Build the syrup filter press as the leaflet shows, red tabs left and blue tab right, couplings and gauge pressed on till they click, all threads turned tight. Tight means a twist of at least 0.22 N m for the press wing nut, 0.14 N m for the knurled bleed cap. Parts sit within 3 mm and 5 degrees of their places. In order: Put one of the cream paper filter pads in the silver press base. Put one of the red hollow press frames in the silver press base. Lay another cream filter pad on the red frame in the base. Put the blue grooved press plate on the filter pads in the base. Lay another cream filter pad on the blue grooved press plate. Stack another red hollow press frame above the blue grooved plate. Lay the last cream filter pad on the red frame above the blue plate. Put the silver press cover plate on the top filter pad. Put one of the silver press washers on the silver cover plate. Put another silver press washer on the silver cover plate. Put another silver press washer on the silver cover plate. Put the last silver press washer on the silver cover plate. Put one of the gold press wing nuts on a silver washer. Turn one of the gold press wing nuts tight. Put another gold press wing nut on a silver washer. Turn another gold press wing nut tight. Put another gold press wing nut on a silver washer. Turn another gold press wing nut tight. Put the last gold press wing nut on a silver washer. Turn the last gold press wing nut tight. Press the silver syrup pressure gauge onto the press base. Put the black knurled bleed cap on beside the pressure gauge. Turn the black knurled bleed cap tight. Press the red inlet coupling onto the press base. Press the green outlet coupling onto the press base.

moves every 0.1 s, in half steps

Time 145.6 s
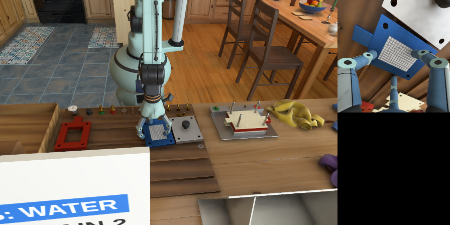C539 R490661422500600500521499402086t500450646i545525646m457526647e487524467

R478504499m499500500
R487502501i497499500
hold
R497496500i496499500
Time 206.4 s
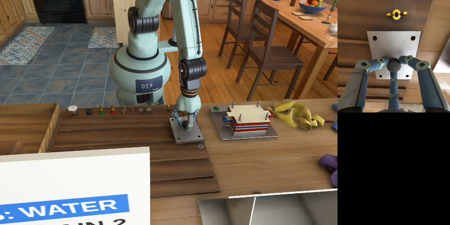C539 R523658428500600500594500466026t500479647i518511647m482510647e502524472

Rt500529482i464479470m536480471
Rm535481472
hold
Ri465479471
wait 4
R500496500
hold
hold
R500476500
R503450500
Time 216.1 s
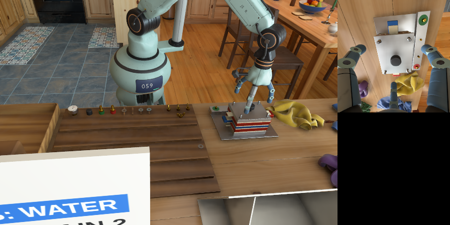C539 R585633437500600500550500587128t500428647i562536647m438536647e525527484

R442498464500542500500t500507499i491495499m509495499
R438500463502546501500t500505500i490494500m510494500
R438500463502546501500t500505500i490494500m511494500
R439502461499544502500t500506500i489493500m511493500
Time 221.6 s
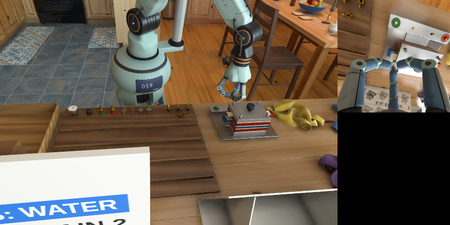C539 R569633443500600499599500485016t500485632i514508632m486507633e515518488

R542518545
R526540529
R512544514
R505536503
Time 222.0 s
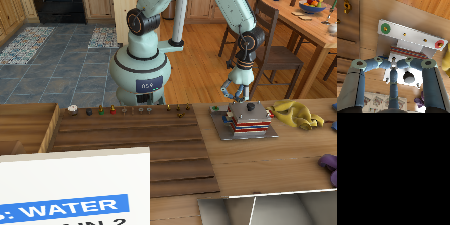C539 R574641448500600500599500485016t500484633i514507632m486508632e520521489

R500520500
hold
R500500500500498500500
R500500500
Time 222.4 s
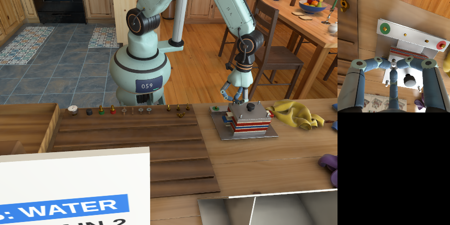C539 R574642448500600500599500486016t500484633i515507632m486508632e521522488

hold
hold
R500506497
R500510497
R501512498t500504498i496498499m504498498
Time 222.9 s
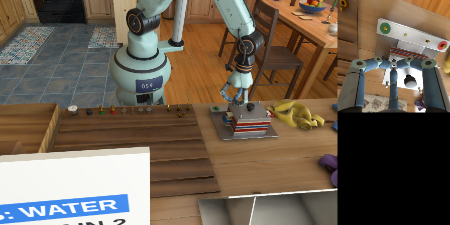C539 R574643448500600500599500486016t500484633i515507632m486508632e522523487

R500510500
R500506500
hold
hold
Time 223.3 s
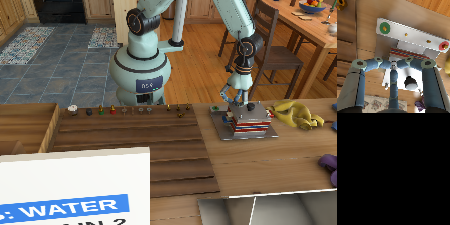C539 R574645448500600500599500486016t500485633i514508633m486508632e522524487

R500510500
R500520500
R500516500
hold
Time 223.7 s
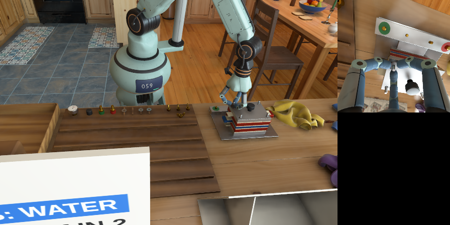C539 R574648448500600500599500486016t500485633i514508633m486508632e523525486

hold
hold
Rt500501499i498499499m502499499
Rt500499500i499500500m501500500
Rt500498500i502501500m498501500
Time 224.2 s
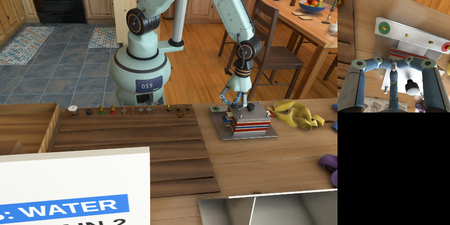C539 R574648448500600500599500486016t500484633i514508633m486508632e523525486

Rt500495500i504502500m496502500
Rt500493500i506504500m494503500
Rm495503500
hold
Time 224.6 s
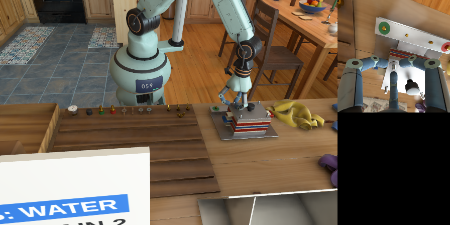C539 R574647448500600500599500486029t500478633i519511633m481511632e523525486

hold
hold
Ri500500499
R500488500
R500466500
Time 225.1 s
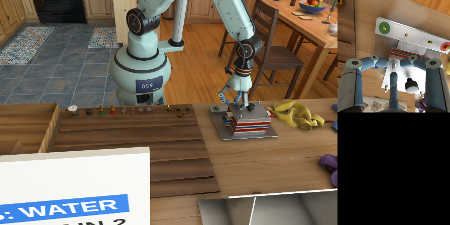C539 R574646448500600500599500486030t500477633i520511632m480512632e523524486

R499444502
R496434502
R489446502500502500500
R478470504
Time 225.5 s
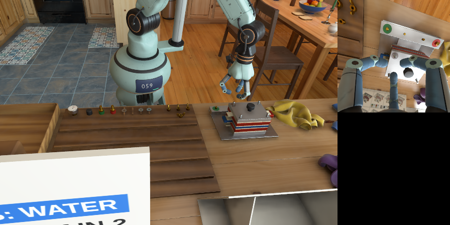C539 R572633448500600500599500485030t500477633i520511632m480512632e518518490

R454494506502504501500
R424510510502508501500
R402520513500512500500
R390528517500512500500
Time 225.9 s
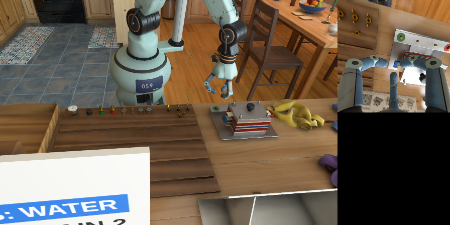C539 R554636451501600500598499479030t500477633i520511632m480512632e510513492

R387534517499512502500
R387536517499512502500
R387536517502512501500
R387536517502512501500
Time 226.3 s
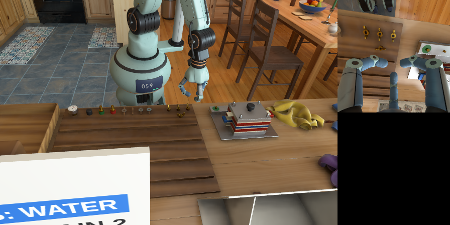C539 R530644455501600500595499470030t500477633i520511632m480512632e501509493

R387536517499512502500
R387536517499512502500
R387536517500512503500
R387536517500512503500
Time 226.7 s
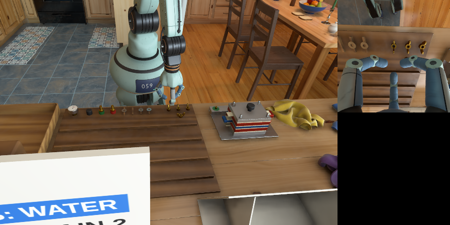C539 R505652459501600500592499462030t500477633i520511632m480512632e493509490

R395534516499510502500
R406532514499508502500
R426530511500508503500
R451526507
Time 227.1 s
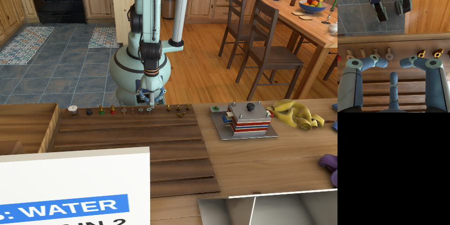C539 R487659461501600500590500456030t500477633i520511632m480512632e486511483

R475518504
R490510503
hold
hold
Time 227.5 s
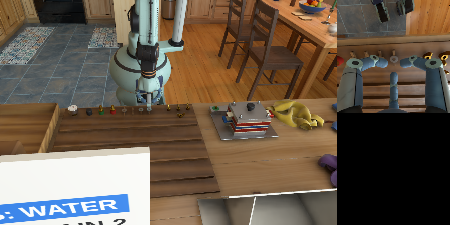C539 R485660462500600500590500456030t500477633i520511632m480512632e485513481

hold
R501520498500502500500
R501540498
R501536498
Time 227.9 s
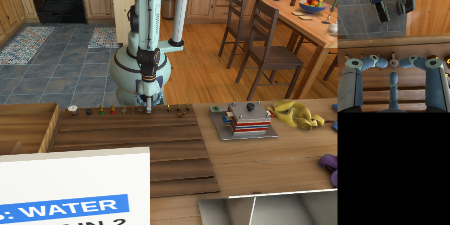C539 R485666462499600501589501455030t500477633i520511632m480512632e486516476

R501522498
R500516500
R500512500e498510489
Re500504483
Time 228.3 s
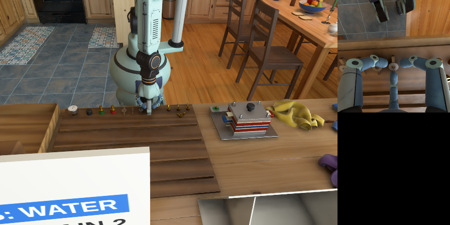C539 R485667462501600499589499455030t500477633i520511632m480512632e486520474

hold
R498510499
hold
Rt500502500i498499500m499500502
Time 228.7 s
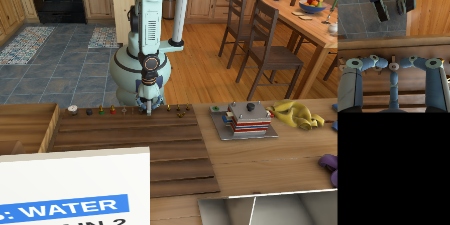C539 R485669462500600500589500455030t500477633i520511632m481512631e486520472

Rt500505500i496498500m502498502
hold
Rt500504500i496498500m503498501
Rt500504500i496498500m503498501
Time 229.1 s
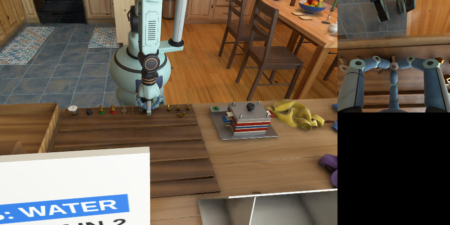C539 R485669461500600500589500455021t500482633i516509632m483510631e486520472

Ri496498500m503498501
Rt500504500i496497500m503498501
Rt500499500i501500500m503498501
Rt500500499i499499500m499500501
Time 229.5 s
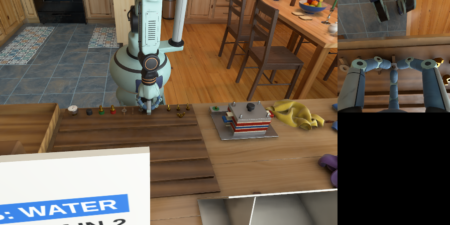C539 R485669461500600500589500455017t500484633i514508633m486508632e486519472

Rt500502498i497497497m502499499
Rt500504498i495497497m503498499
R500496500m503498499
R500488500
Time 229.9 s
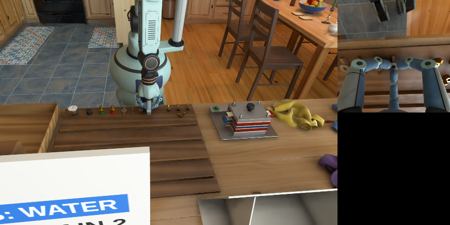C539 R485668462500600500589500455016t500485632i513508632m486508632e486519472

R503478500t500502499m504498498e498482523
R507470497t500501499i497498498m502499498
R507462500500498500500i497498499
R506450499
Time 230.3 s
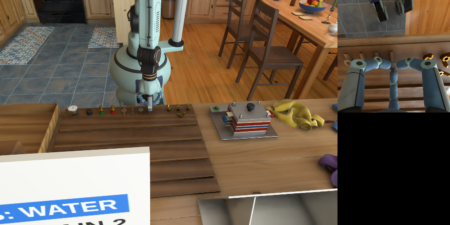C539 R486662461501600500590499456016t500484632i513508632m486508632e486515478

R522460494500496503500
R556466484502492501500t500502499m503499498
R585464477500488500500
R603464476500486500500i497498498
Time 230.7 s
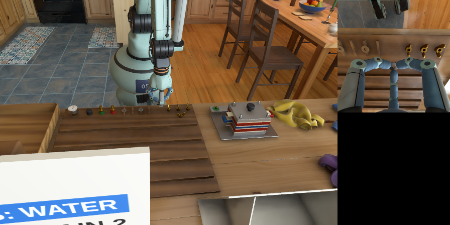C539 R500654458499600500593501462016t500484632i513508633m486508631e490510487

R611464472501486498500i496498497m503498498
R617464471501484498500
R616464472501484498500
R616464472501484498500m504498498
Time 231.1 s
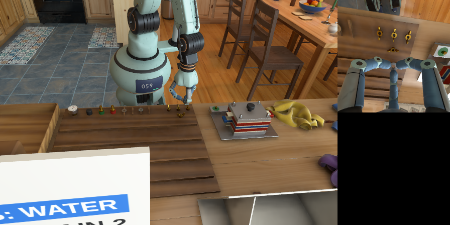C539 R525645451499600500596501474016t500484632i513508632m485508631e498510491

R614464471501484496500
R613466470501484496500
R615464469501484498500
R616466472501484498500
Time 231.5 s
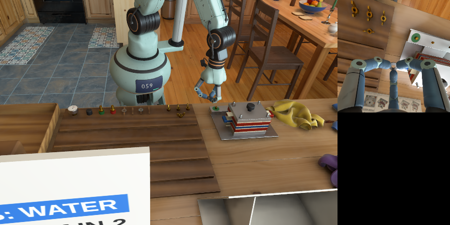C539 R550637445499600500599501486016t500484632i513508632m486508632e506513490

R617470471500484497500i497498498m503498498
R614476471500484497500m504498498
R617484471500484500500
R620492470500484500500
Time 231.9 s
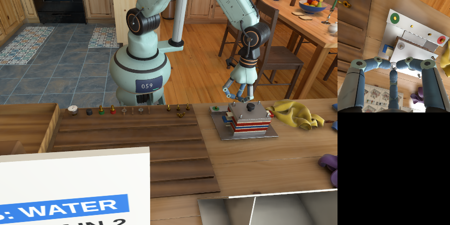C539 R576633438499600500600501498016t500484633i513508632m486508632e518521486

R620498470500484497500m504498497
R615500469500484497500
R604510471500484497500
R580532478500488497500
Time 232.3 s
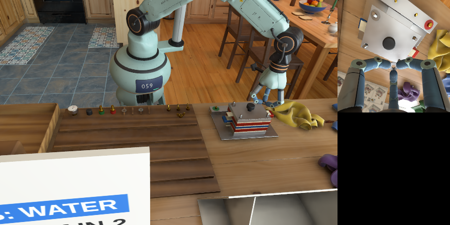C539 R599634432499600501600501509016t500484633i513507632m486508631e533538481

R552544486
R523544495498498499500
R506532499
R498514499
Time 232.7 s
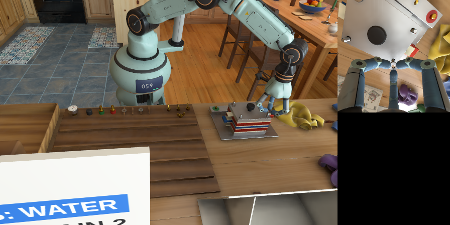C539 R604642431499600500599501511016t500484633i513507632m486508631e539547479

R498504499
hold
hold
R500506500
R500512500
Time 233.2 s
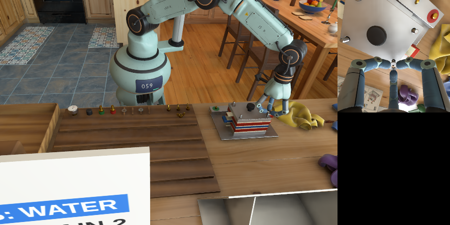C539 R604643431500600500599500511016t500484633i513507632m486508631e539547479

R500512500
R501508498
R500506500
hold
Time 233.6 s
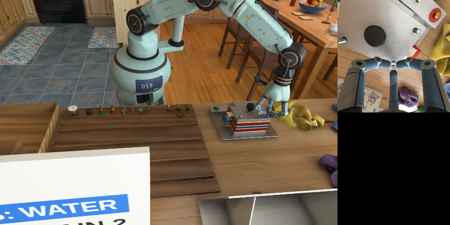C539 R604645431500600500599500511016t500484633i513507632m486508631e540548479

hold
hold
R500510500
R500520500
R498516499
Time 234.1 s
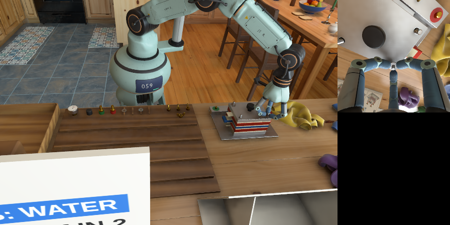C539 R604647431500600500599500511016t500484633i513507632m486508631e540549478

hold
R500500500
hold
Rt500502499i498499499m503498498
Rt500501500i499500500m501499500
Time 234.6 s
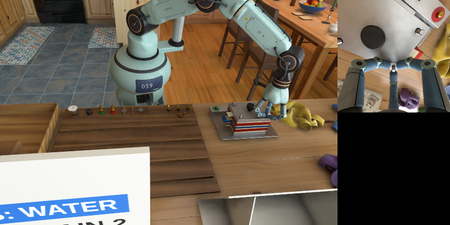C539 R604648431500600500599500511016t500484633i513507632m486508631e540550478

Rt500499500i501501500m499501500
Rt500496500i503502500m497502500
Rt500494500i505503500m495503500
Rt500494500i506503500
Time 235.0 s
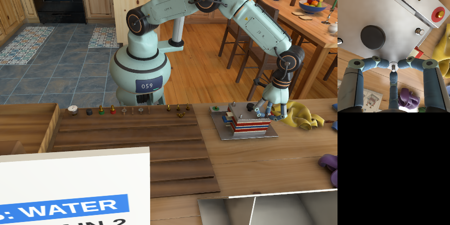C539 R604648431500600500599500511024t500479633i516510632m482510632e540550478

Rm497502501
hold
R500496500
R500476500
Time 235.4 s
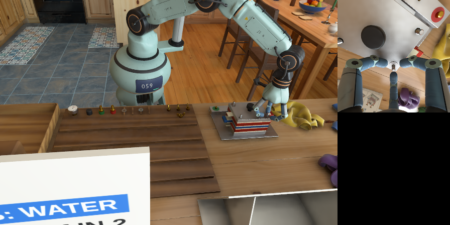C539 R604647431500600500599500511029t500477633i519511632m480511632e540549478

R497454500
R485436504
R468432507500504500500
R435454515500508500500
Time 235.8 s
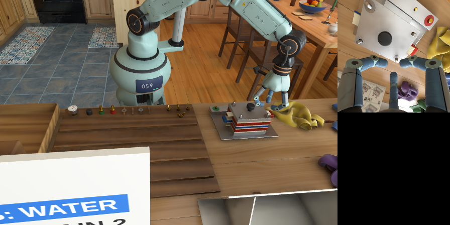C539 R599634432500600500600500509030t500477633i519511632m480511632e536541480

R405480523500512500500
R388496526502514501500
R384500525502514501500
R383506527502514501500
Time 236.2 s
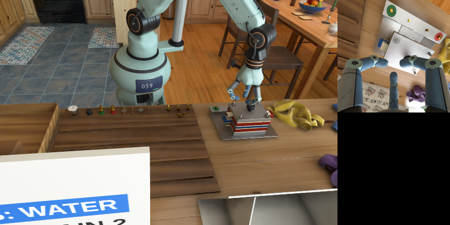C539 R574633438501600500600499499030t500477633i519511632m480511632e521524485

R383512527502514501500
R383522527500514503500
R388528526500512503500
R388530526500512503500
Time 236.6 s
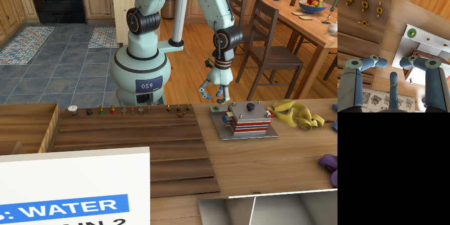C539 R549638444501600500599499489030t500477633i520511632m480511632e508515489

R385532526499514502500
R385532526500514500500
R388532526502512501500
R388532526500512503500
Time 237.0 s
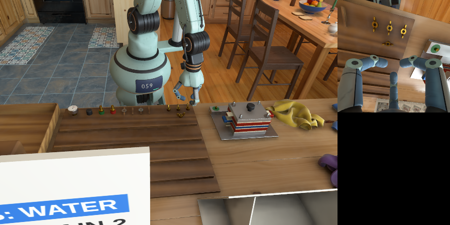C539 R524645449501600500598499479030t500477633i520511632m480511632e499510490

R388534526500514503500
R387534524499514502500
R387532524499514502500
R385532526500514503500
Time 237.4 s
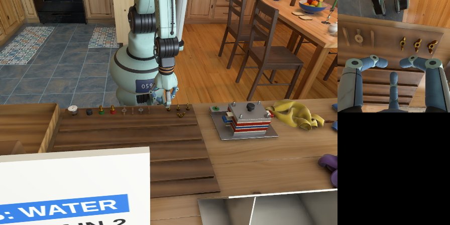C539 R499652455501600500595499469030t500477633i520511632m480511632e491509488

R388532526500512503500
R400530522499510502500
R417526519499510502500
R439522513500508503500
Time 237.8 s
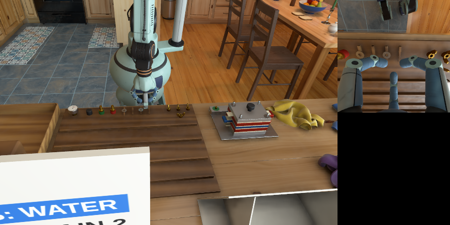C539 R479658460501600500592499461030t500477633i520511632m480511632e482511483

R460520508
R482514504
R494506501500502500500
hold
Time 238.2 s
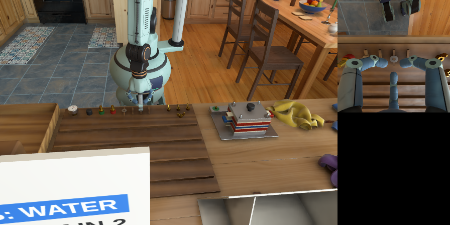C539 R475660461500600500592500460030t500477633i520511632m480511632e479513480

hold
R503520500
R503538500
R500540500
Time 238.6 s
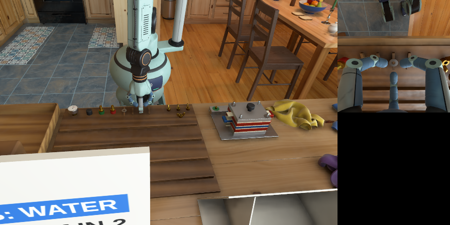C539 R476666461500600501592500460030t500477633i520511632m480511632e480516475

R498528499
R499516502
Re499504494
R499502504
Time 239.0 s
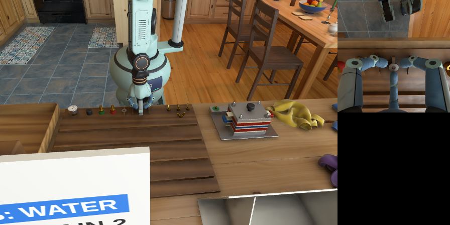C539 R476668461501600499592499460029t500477633i520511632m481511632e480520473

Rm499501502
hold
hold
Rt500504500i497498500m501500502
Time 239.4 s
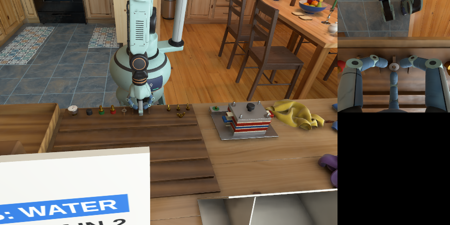C539 R475669461500600500592500460029t500477633i519511632m481511631e480520471

Rt500505500i496498500m503498501
Rt500505500i496498500
Rt500504500i496498500m503498501
Rt500504500i496497500m503498501
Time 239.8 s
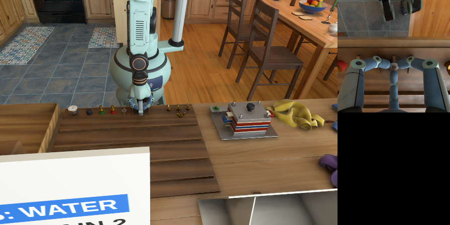C539 R475669461500600500592500460019t500483633i515509633m484509631e480520471

Rt500504500i496497500m503498501
Rt500504500i496497500m503498501
Rt500500499i498499499m501500500
Rt500502497i495497496m503498498
hold
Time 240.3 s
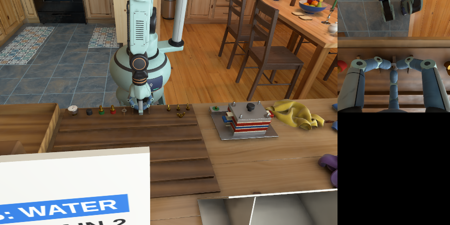C539 R475669461500600500592500460016t500484632i513507632m485508631e480520471

Ri496498497m504498498
R501494498t500502499i497498498
R501484498
R506472499e503478530
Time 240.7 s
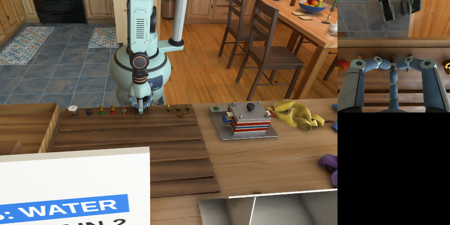C539 R476666461500600500592499460016t500484632i513507632m485508632e480518471

R509466494
R510458500
R525446493499504502500
R562462478502512501500
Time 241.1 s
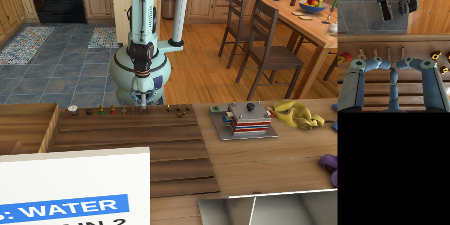C539 R481658459500600500591500458016t500484632i513507632m485508632e481512481

R596468466502516501500
R612466464500518500500
R616466465501518498500
R617468463501518498500
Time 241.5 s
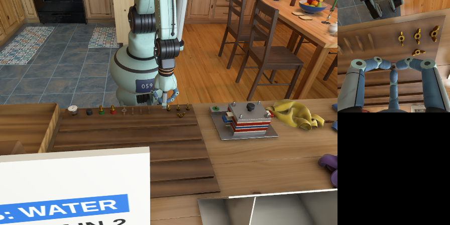C539 R505651451499600500585501447015t500484632i513507632m486508632e491510487

R618468462501518498500
R618468462500518497500
R618468462500520497500
R617468463501520498500
